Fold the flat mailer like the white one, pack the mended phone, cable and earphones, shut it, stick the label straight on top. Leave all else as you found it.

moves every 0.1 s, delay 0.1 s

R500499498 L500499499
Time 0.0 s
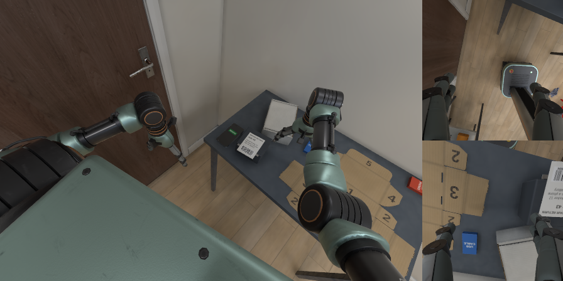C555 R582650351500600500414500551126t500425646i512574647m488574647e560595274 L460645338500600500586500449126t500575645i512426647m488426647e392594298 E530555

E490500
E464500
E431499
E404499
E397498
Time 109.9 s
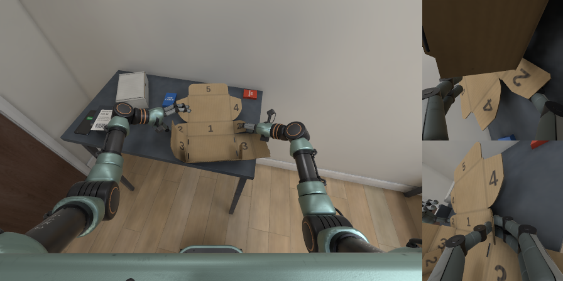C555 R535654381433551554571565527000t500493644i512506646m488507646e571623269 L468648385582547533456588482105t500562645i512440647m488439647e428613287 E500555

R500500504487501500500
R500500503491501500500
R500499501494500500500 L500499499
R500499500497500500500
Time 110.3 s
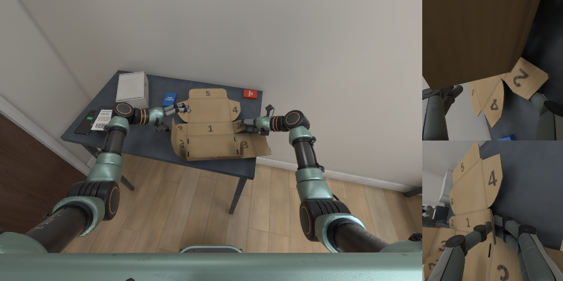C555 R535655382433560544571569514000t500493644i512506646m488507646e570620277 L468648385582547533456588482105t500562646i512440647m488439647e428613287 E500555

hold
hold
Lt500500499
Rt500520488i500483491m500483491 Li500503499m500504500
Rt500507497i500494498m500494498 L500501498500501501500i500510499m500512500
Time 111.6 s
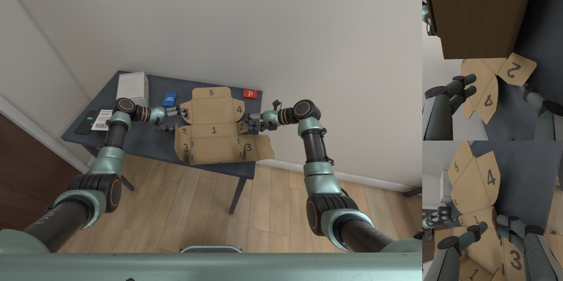C555 R540647379433567533570571499022t500479645i512518647m488519646e574617281 L468651385580555525447583484071t500552646i512465647m488464647e429610291 E500555

R474486498484499493500 L499503498499503504500t500467493i500524494m500524494
R462495497491497489500 L499502498499504504500t500474492i500515496m500515496
R456503497495495488500 L498503497499504504500t500511503i500484504m500484504
R456514498497495488500 L498502498499503504500
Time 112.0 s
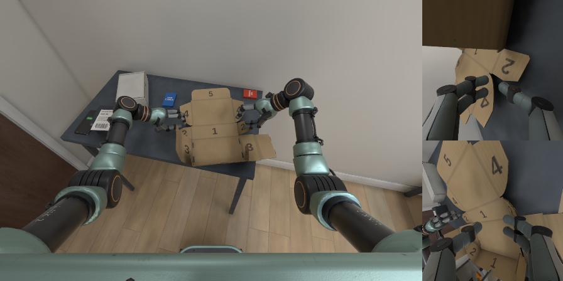C555 R531642378439578515576563481036t500473645i512526647m488526647e565611290 L467654384577560520442580485011t500515640i512487641m488487641e430608293 E500555

R460522499498495489500 L499502498499503504500t500518505
R471527498498497491500
R482527498499498494500 L501500499500501501500
R492522499 L501499499
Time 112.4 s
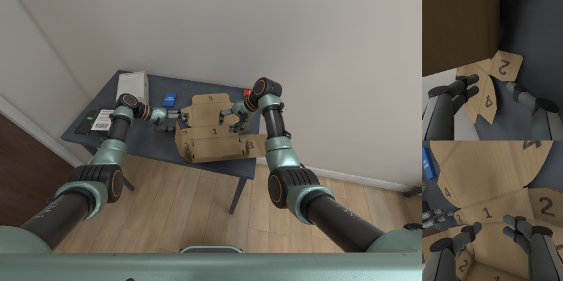C555 R516650377451587508586549484036t500473645i512526647m488526647e550608293 L467655383575564516438577486048t500533645i512468647m488468647e431606295 E500555

R497517499501500499500
R501511499
R500508499
hold
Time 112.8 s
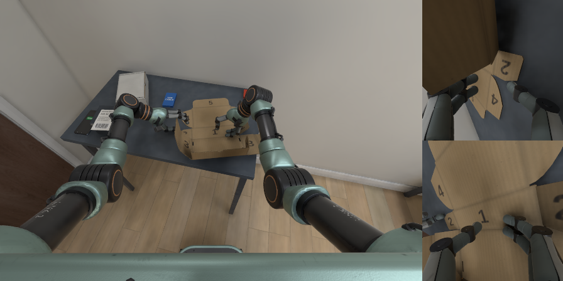C555 R513658377454588508587547485035t500473645i512526646m488524646e548608293 L467655383575564516437577487049t500534645i512467647m488467647e431606295 E500555

R500505499m500503501
Rm500504501
Ri500503501m500505501
Ri500504502m500506502
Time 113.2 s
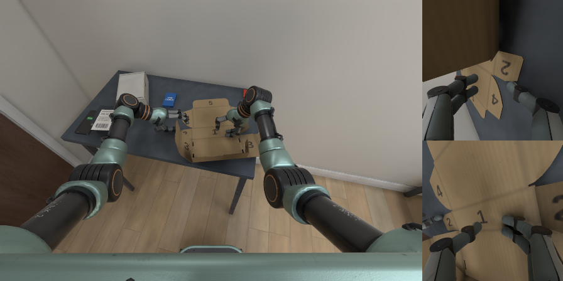C555 R514658378454588509587547485033t500473645i512523646m488522645e548608294 L467655384575564516437577487049t500534645i512467647m488467647e431606296 E500555

Ri500505502m500507502
Rm500508502 L500499500
Ri500506502m500508502
Rm500509502 L501500501
Rm500509503
Ri500507502m500510503 L501499500
Rm500510503 L500499499
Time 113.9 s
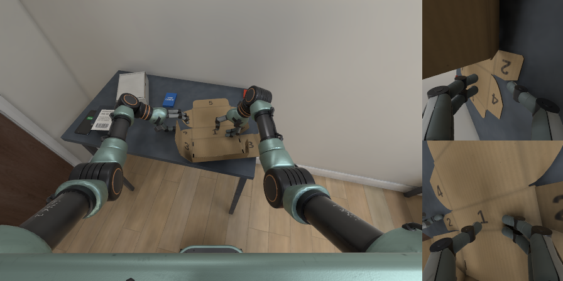C555 R514658378454589509587547485034t500473645i512524646m488523646e548608294 L467655384575564516437577487049t500534645i512467647m488467647e431606296 E500555

R500502498i500502501m500503501 Lt500503500i500497500m500497500
R500499498t500507498i500495499m500495499
R500494498500499500500t500518494i500486496m500487496 Li500498500m500498500
R500486498502496501500t500527489i500478493m500479493
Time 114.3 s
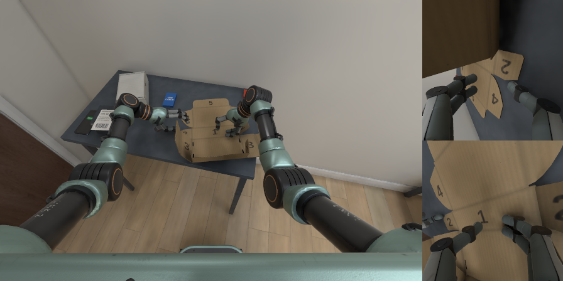C555 R514658377454589508587546485028t500477644i512522646m488522646e547608293 L467655384575564516437577486053t500535645i512465647m488465647e431606296 E500555

R501483498507491500500t500522491i500481494m500481494 L499498499500499500500
R501488496512484500500t500487506i500510504m500510504 L496497501500498500500t500503500
R501493495515479500500i500516506 L492496504501496499500
R501496496517475500500 L487495508501494498500
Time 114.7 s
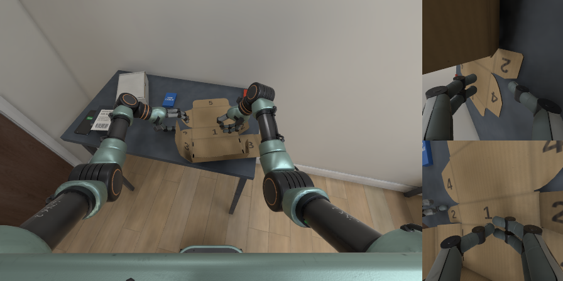C555 R514653377453587511588547505006t500489641i512512644m488512644e547609292 L466655384575564517438577485054t500537645i512465647m488465647e430606295 E500555

R502496497518474500500t500493502 L487495511501491497500t500500501
R502497496518474500500 L489495514502489496500t500499500
R502496496518475499500 L493497515502487496500t500499500
R502497495519474499500 L495498518502485496500
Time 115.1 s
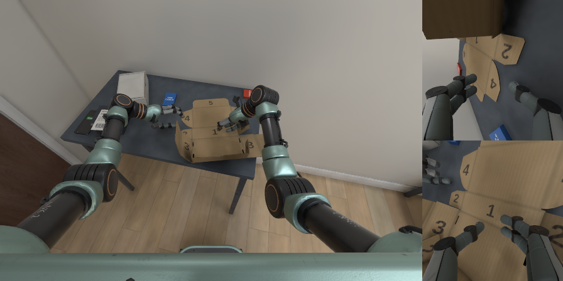C555 R514652376448584515579540547028t500477645i512522647m488522647e549612288 L461653390575560528444580479055t500537646i512465647m488465647e428606295 E500555

R501497496519474500500 L497498519502484496500
R501499496518474500500 L498499519502484496500
R502501496518474500500 L498499516502487497500
R502502496519474499500 L499500512502490498500
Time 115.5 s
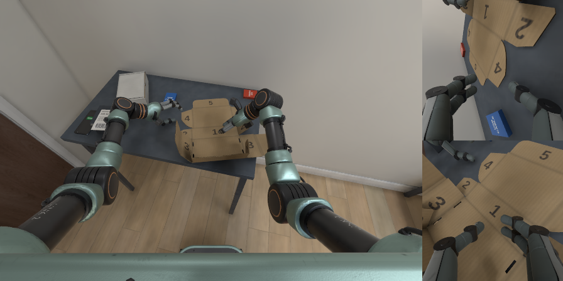C555 R514651374443581516556523580028t500477645i512522647m488522647e550614286 L459653399570555546454583470054t500537645i512465647m488465647e428607294 E500555

R502502496519474499500 L500499507502493498500
R501502496518474500500 L500499502501497499500
R502503496518473500500
R502502497519474500500
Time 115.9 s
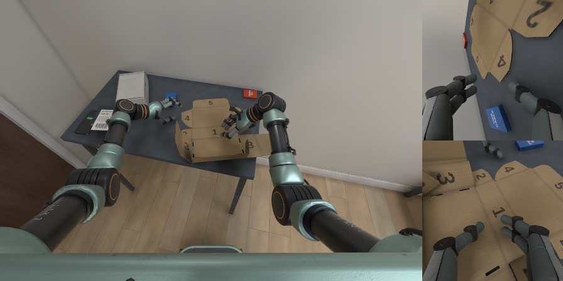C555 R515652373438577515522499598028t500477645i512522647m488522647e553615285 L459653402567553552458585468054t500537645i512465647m488465647e429608293 E500555

R501503497518475499500
R501506497516478499500
R501509497513483500500
R501513497510490500500
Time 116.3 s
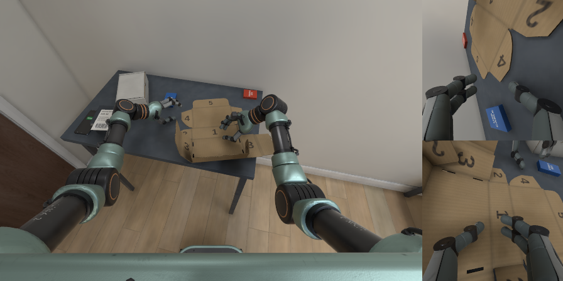C555 R515655372434574512489475596028t500477645i512522647m488522647e555615286 L459653402567553552458585468054t500537645i512465647m488465647e429608293 E500555

R501513498507496500500
R500510498
R500507498505500501500
R500505497511500501500
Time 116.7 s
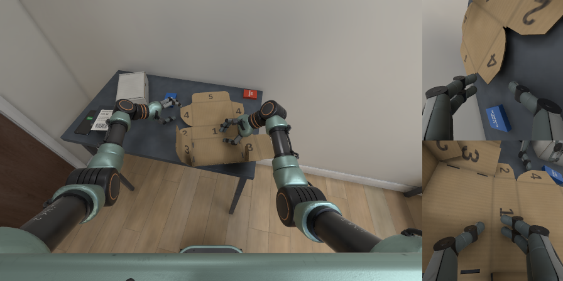C555 R515659372433573514484467593027t500478645i512522647m488522647e556616284 L459653402567553552458585468054t500537645i512465647m488465647e428608293 E500555

R501505497516500501500
R501504497518501501500 L501499500
R501504498514501501500t500496502
Rt500494503
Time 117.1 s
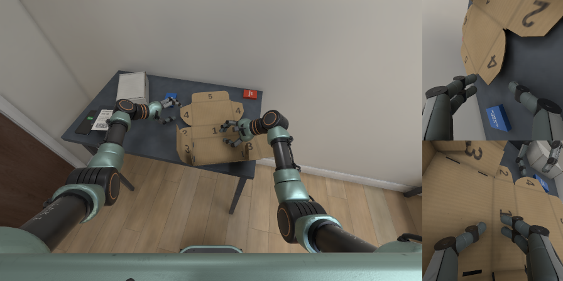C555 R515659372431567529485448584024t500481644i512522647m488522647e556621277 L459653402567553552458585468054t500537645i512465647m488465647e429608294 E500555

Rt500493503
Rt500492503
Rt500491503
L504500501500501500500
Rt500490503 L510501502500504500500
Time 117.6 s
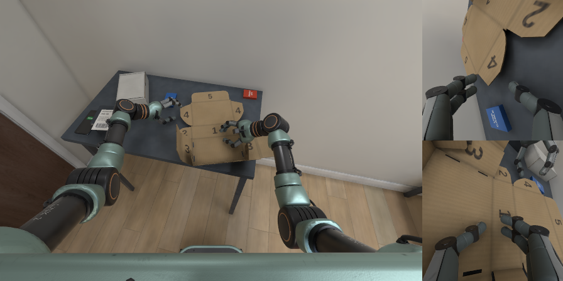C555 R515658372431565531485445582024t500481644i512522647m488522647e557622274 L459653402567553552458585468054t500537645i512465647m488465647e429608294 E500555

Rt500489503 L517502504500506500500
L522502505500507500500
Rt500488503 L526500504500506500500
L526498503500505500500
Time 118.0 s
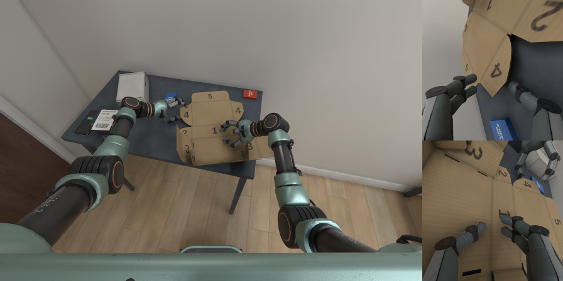C555 R515658372431565531485445582025t500480645i512522647m488522647e557622274 L466654404572553546456585472054t500537645i512465647m488465647e431603300 E500555

Rt500488503 L522493501501504498500
Rt500487503 L514485499503502496500
L507478495504501494500
L502474491504500493500
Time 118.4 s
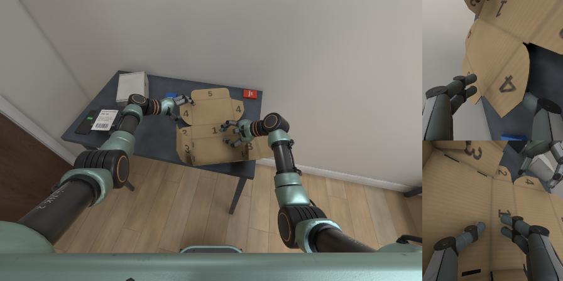C555 R515658372431565531485445582026t500479645i512522647m488522647e556622274 L474650404575549544458587476055t500537645i512465647m488465647e435600302 E500555

Rt500487504 L499476491503500494500
Rt500486504 L497483491502500496500
L494495495
Rt500486503 L489509500499500502500
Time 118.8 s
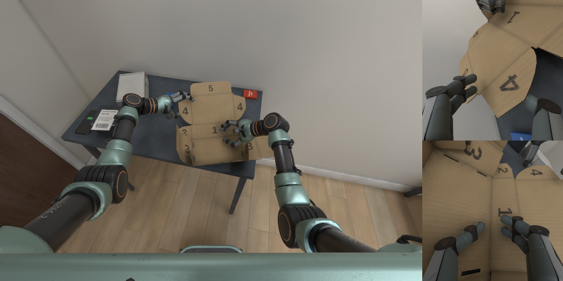C555 R515658372431565531485445582027t500478645i512522647m488522647e557622274 L474642401579542546464591479055t500537645i512465647m488465647e433607296 E500555

L482517500497500505500
Rt500486503 L477516495497501505500
L475514485497503505500
Rt500486503 L476512476498504504500
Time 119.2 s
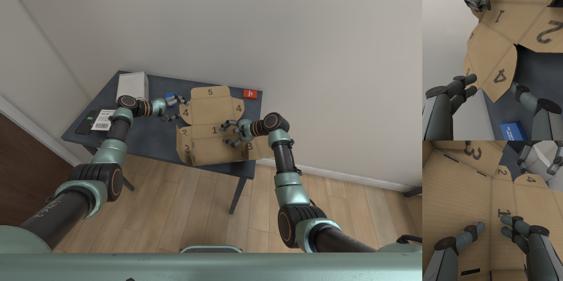C555 R515658372431565531485445582027t500478645i512522647m488522647e556622274 L466648399577547543459588477055t500537645i512465647m488465647e430606296 E500555

L482511471498504504500
L491511468498504503500
Rt500486502 L499509471499504502500
R500507498500500500500 L504506478499504501500
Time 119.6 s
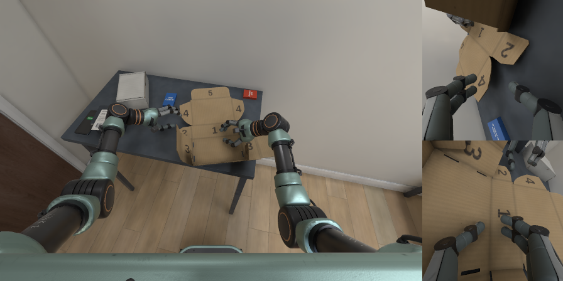C555 R515658372431565531485445582027t500478645i512522647m488522647e557622274 L460653387576553538453585477055t500537645i512465647m488465647e425612288 E500555

L504502488500503500500
L503501496500502500500
L501500499
hold
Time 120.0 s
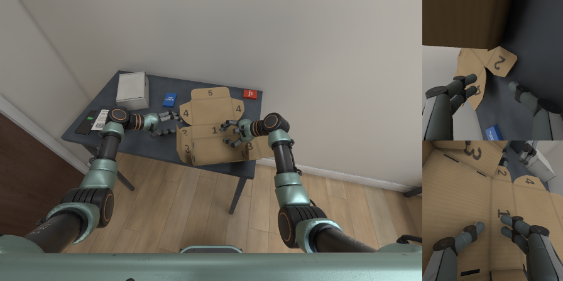C555 R515658372431565532485444582027t500477645i512522647m488522647e557622274 L461654383577553535452585478055t500537645i512465647m488465647e425615283 E500555

Rt500487503
L503500501500503499500
L507500503501508497500
L512500504501511496500
L514500504501512497500
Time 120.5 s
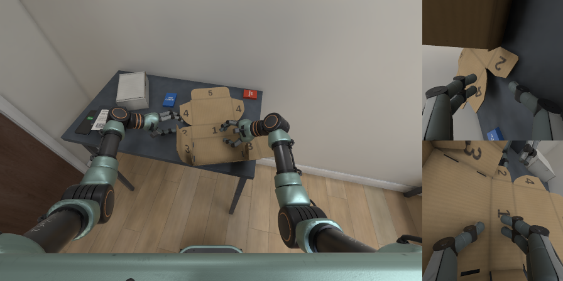C555 R515658372431565532485444582027t500477645i512522647m488522647e557622274 L462654383580551531452586481055t500537645i512465647m488465647e425613287 E500555

L515500502501511497500
Rt500488503 L514499500501509498500
L512498498500506499500
L511497496
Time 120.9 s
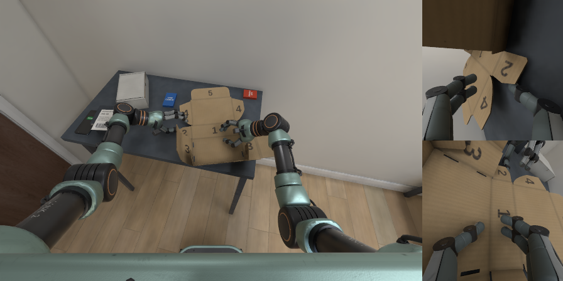C555 R515658372431565532485444582027t500477645i512522647m488522647e557622274 L468654384586547519454588490054t500536645i512465647m488465647e428605297 E500555

L508496495500500501500
L506497494500500502500
L505498493499499503500
R500507498 L505499494499498503500
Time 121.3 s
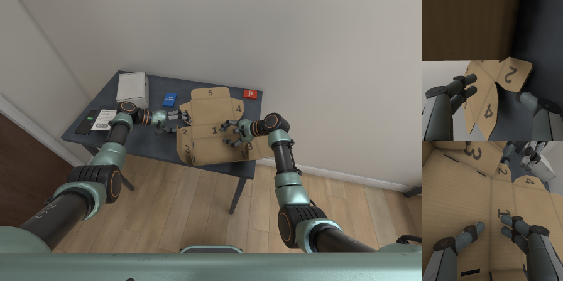C555 R515658372431565532485444582027t500478645i512522647m488522647e557622274 L471653382586548517453588491054t500537645i512465647m488465647e430607295 E500555

L504499495499498503500
hold
hold
hold
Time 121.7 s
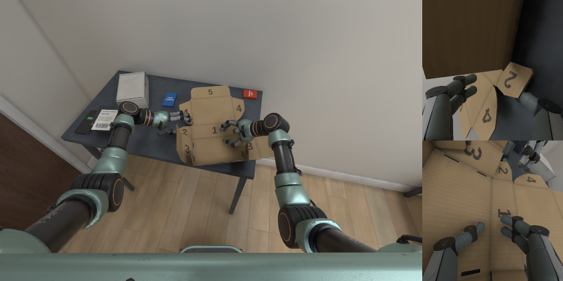C555 R515658372431565532485444582027t500478645i512522647m488522647e557622274 L472653380584552518449586489055t500537645i512465647m488465647e431610291 E500555

R500508499494500498500 L501500499500500501500
R499508501488500498500t500488504 L501500499500500502500
R499509502484500498500 L502500500499500502500
R499510502483500498500 L501500500499499502500
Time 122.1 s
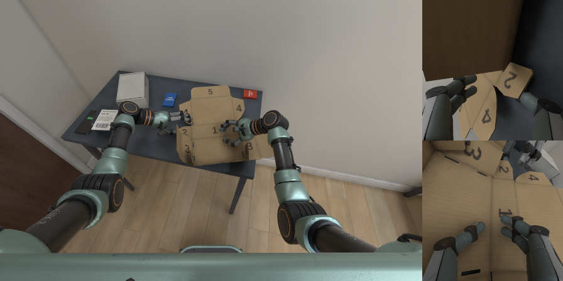C555 R515658373431568527484450585026t500478645i512522647m488522647e557621278 L473653380583553518448585489055t500537645i512465647m488465647e431611291 E500555

R499510502483500497500 L501499500500499503500
R499510502484501497500 L501500499500500503500
R499511501486501498500t500488503 L501500500499500502500
R499511499488500498500 L501500500499499502500
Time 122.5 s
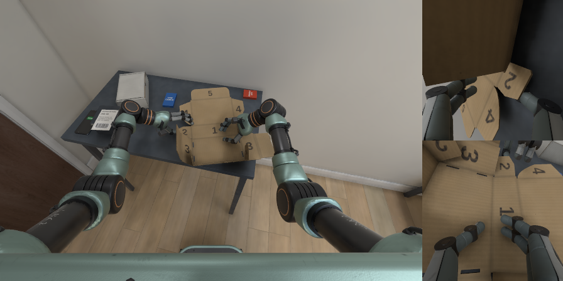C555 R515659374433574511483471594027t500478646i512522647m488522647e556614288 L473653380581556518445583488055t500537645i512465647m488465647e432611291 E500555

R499510498491500498500t500489502 L501499500499499503500
R500510497493501498500 L501499499t500498500
R500509496496501499500 L501499499500500501500
Rt500490502
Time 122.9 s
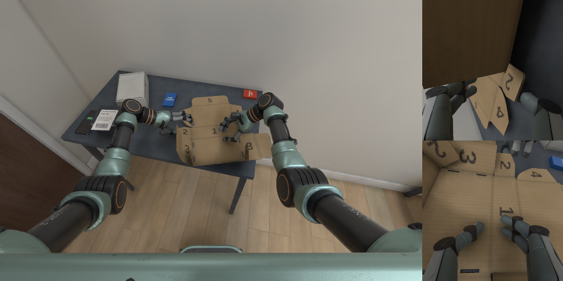C555 R515659375434575502483483597028t500477646i512522647m488522646e556608294 L473654380579558518443581486056t500538646i512465647m488465647e432612290 E500555

hold
Rt500491502 Lt500497500
hold
R500509496497500499500
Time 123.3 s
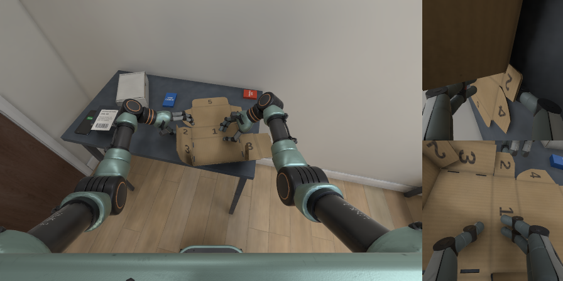C555 R515659375434575501483484597028t500477645i512522647m488522646e556608295 L473654380579559519443581487055t500537646i512465647m488465647e432612290 E500555

R500509496495500499500t500492502m500501501 L501498499500500501500
R500509496494500499500 L502497499499500503500
R500509496494500499500 L503495499498500505500
L504493500498500506500
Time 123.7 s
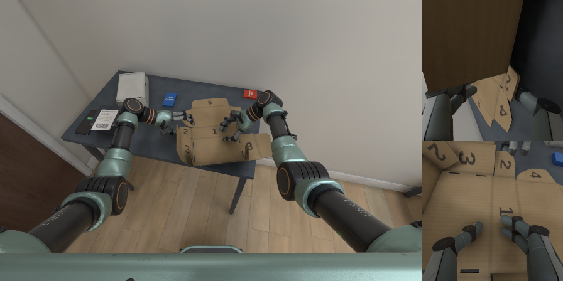C555 R515660375434576498483488598030t500474646i512522647m488522646e556606297 L474653380577561518441579486055t500537646i512465647m488465647e433612290 E500555

R500510495t500497501 L505492500499500506500
Rt500499500 L506493501499500505500
Rm500502502 L506494501499499505500
Rt500500499 L507494501499500505500t500497499
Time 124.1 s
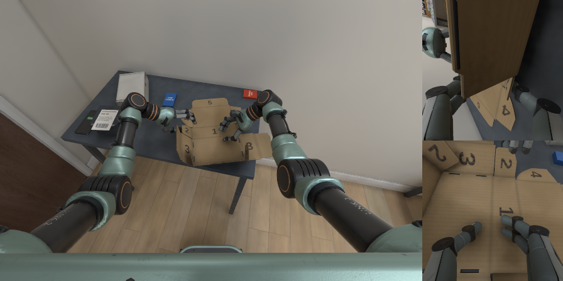C555 R515660375435576497483489598032t500472647i512522647m488522646e556605299 L476651380572567517435574485055t500537646i512465647m488465647e435612291 E500555

Rt500502500i500499500 L508494501499500505500
Rt500507498i500497499m500499500 L509494501499500505500
Rt500512497i500494498m500495499 L508495501499500504500
Rt500513496i500492498m500492499 L505497501499500503500
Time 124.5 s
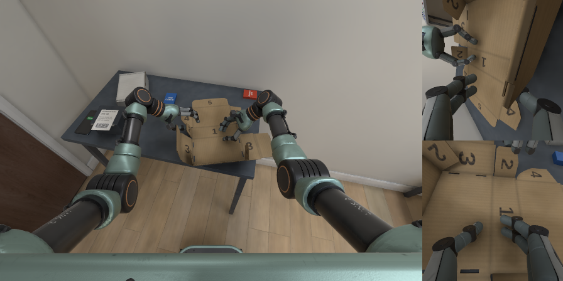C555 R515660375435576497483489598027t500476645i512520646m488522645e556605298 L479649380567572516430569484054t500536645i512465647m488465647e439611291 E500555

Rt500498501i500503501m500501502 Lt500499500
hold
Rm500502503
L501499499
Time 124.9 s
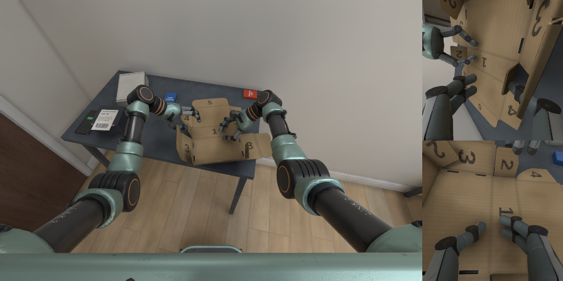C555 R515660375435576497483489598024t500480645i512520647m488521645e556605298 L479648381566573516428568483054t500536645i512465647m488465647e441611292 E500555

R501509494498501499500t500497501 L505498500499500501500t500499500
R501509494500501499500t500497501m500502503 L510496501499500503500
R501509494501500500500t500496501m500502503 L515496502499500505500
R501509495500500500500 L516497501499500505500t500499500
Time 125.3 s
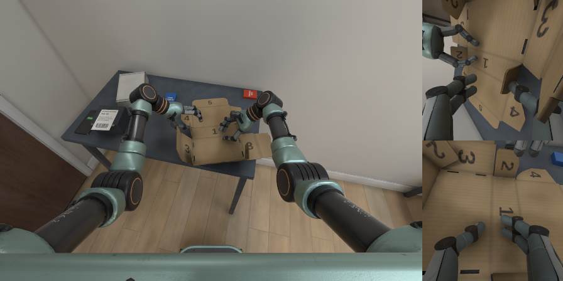C555 R515660375435576499483486598026t500479645i512522647m488522646e556606297 L482647381564575515427566482054t500536645i512465647m488465647e443610292 E500555

L516499501
R500508496498500499500 L515501501
Rt500496501 L513503502
Rm500502502 L512505502
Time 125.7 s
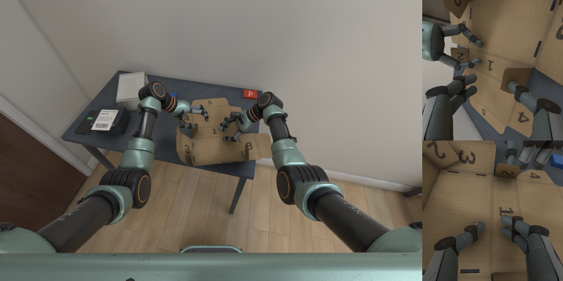C555 R515660375434575501483485597027t500478645i512522647m488522647e556608296 L488647381561578514424563482054t500536646i512465647m488465647e448609294 E500555

L510505501
Rt500496501 L507505500
Rt500496501 L504504500
hold
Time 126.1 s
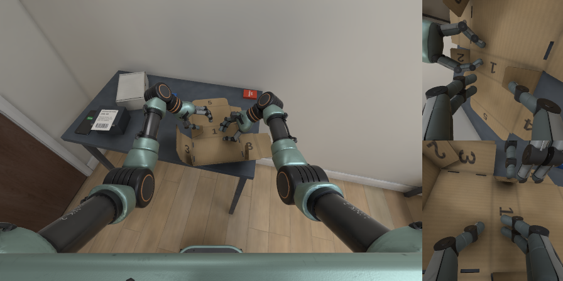C555 R515660375434575501483485597027t500477645i512522647m488522647e556608295 L491649382561578514424563482054t500536646i512465647m488465647e450608294 E500555

Rt500496501 L500499500
L497497500
Rt500495501m500503502 L491493499t500501500
L486490498t500501500
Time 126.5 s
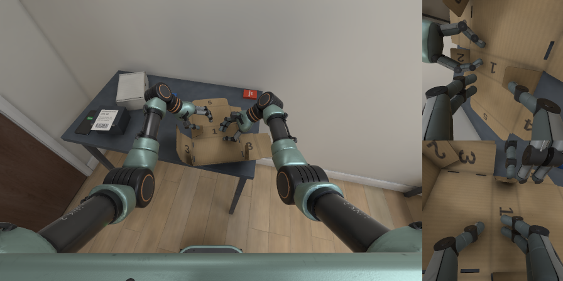C555 R515660375434575501483485597027t500477645i512522647m488522647e556608295 L491649382561578514424563482053t500536645i512465647m488465647e450608294 E500555

L481491497
L479494498500500498500
R500508495502500500500m500503501 L481497499501499497500
R500507494508500500500 L482498501501497497500
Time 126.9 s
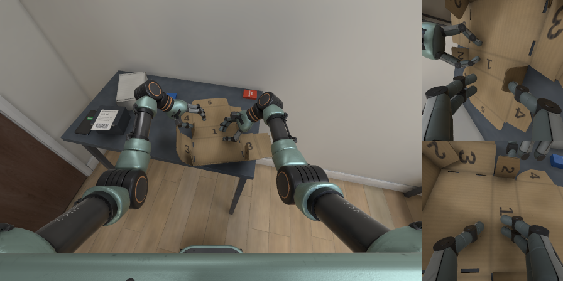C555 R515660375434575501483484597028t500477645i512522647m488522647e556608295 L483646381562577515425564482054t500536645i512465647m488465647e446609293 E500555

R500506493512500501500 L478499505501495495500
R500506493515501501500m500500499 L472500510502492493500
R500505494517501502500m500498499 L467502517503489491500
R500505494517500501500 L467502521504488490500
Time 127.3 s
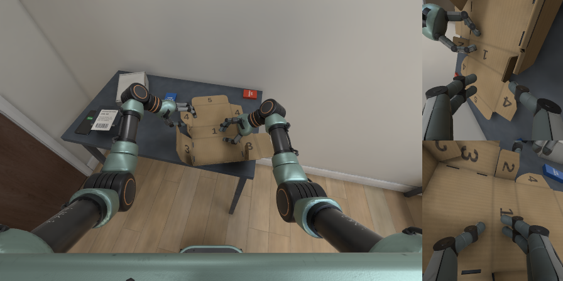C555 R515659373433573514484467593026t500479644i512522647m488524647e556615287 L473646384567571522433570477054t500536645i512465647m488465647e438611292 E500555

R500505495515500501500t500492503 L470505524505487490500
R500505495513500501500 L475509525505487490500
R500505497510501501500 L483512525504487492500
R500505498507501501500t500490504 L487514524504487494500
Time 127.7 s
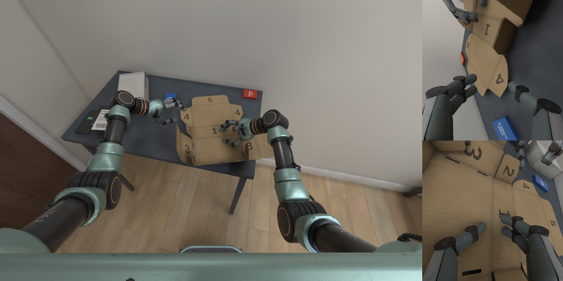C555 R515658372431567528484448584025t500480644i512522647m488522647e557621277 L462648395571559539448581471054t500536645i512465647m488465647e429609293 E500555

L492513518503490496500
Rt500490504 L494510513503493497500
Rt500489503 L497504507
L499502502
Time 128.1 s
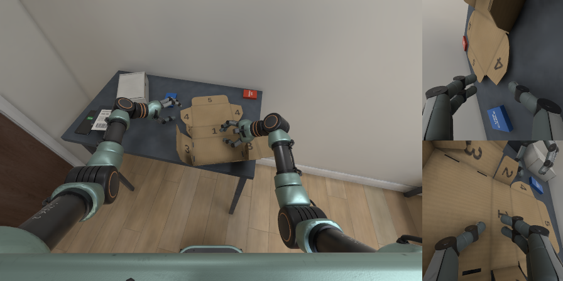C555 R515658372431565532485445582026t500479645i512522647m488522647e557622274 L459653402568553550457585469054t500536645i512465647m488465647e428607295 E500555

R499507499t500488503
hold
Rt500487503 L501500501500499499500
R499507499502498500500 L502501507500495499500
R499507499503496500500 L504502515500491499500
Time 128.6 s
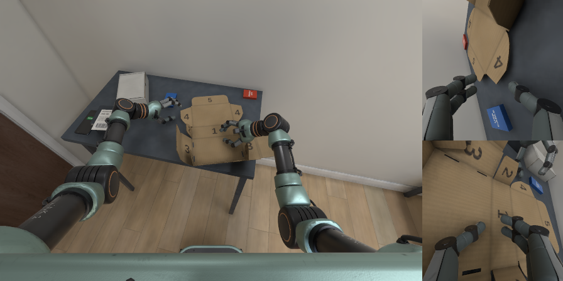C555 R515658372431565532485444582026t500479645i512522647m488522647e557622274 L459653403568553551458585468054t500536645i512465647m488465647e428607295 E500555

R499506498504495500500t500486503 L506502520501488499500
R499506498504495500500 L508503522501487499500
R499507498504495501500t500486502 L511503515501491499500
R499507498504495501500 L512502507501496499500
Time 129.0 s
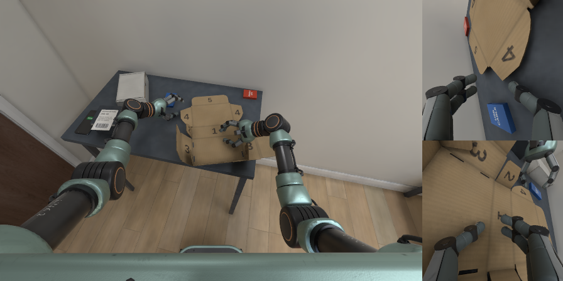C555 R515658372428563530480439577027t500478645i512522647m488522647e558622274 L461654411560551562465586463054t500536645i512465647m488465647e432605297 E500555

R499507497504494501500 L513501502
R499506498504494500500 L512499502501499500500
R499506498504495500500 L511497500502500499500
R499506497504495501500 L509495497502500498500
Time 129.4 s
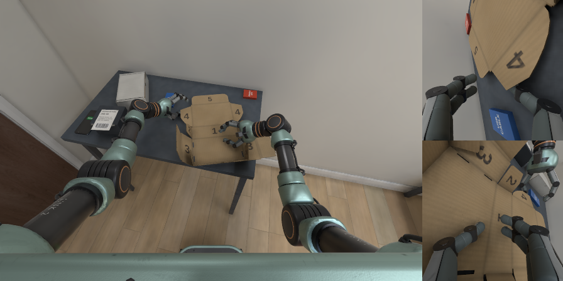C555 R515658371425560528474435571027t500478644i512522647m488522647e559622275 L466654412559550564466587463054t500536645i512465647m488465647e435605298 E500555

L507492496502501498500
R499506498 L507491496503502498500
L507490496503502498500
L506493496502502498500
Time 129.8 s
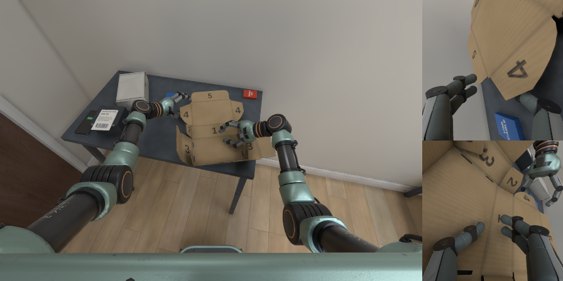C555 R515657371423558527473432568027t500478644i512522647m488522647e560622276 L469651411561546565468589467054t500537645i512465647m488465647e437607296 E500555

L504495498
Rt500487504
hold
hold
L500497496504505500500t500496500i500504500m500504500
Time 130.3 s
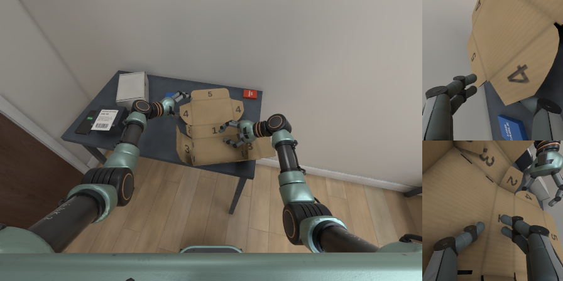C555 R515657371423558527473432568027t500478645i512522647m488522647e560622276 L471649410563544564469590469054t500537645i512465647m488465647e437608295 E500555

L501494493508511500500t500493500i500506500m500506500
L501492489512516500500t500492499i500506499m500506499
L502490486514519501500t500481495i500515497m500515497
Rt500487503 L502492481515520504500t500471490i500523494m500523494
